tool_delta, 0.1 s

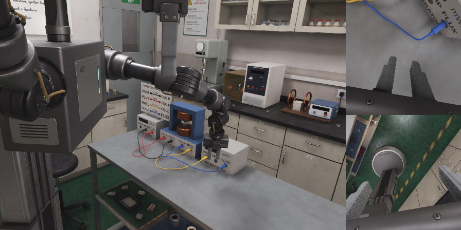R -3 52 418, 0 100 0, -1 0 -100, 110. L 219 569 1062, 1 99 17, 100 0 -8, 24. Base. Camera 709, 1 32 95, 100 -4 0

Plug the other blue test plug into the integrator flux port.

done
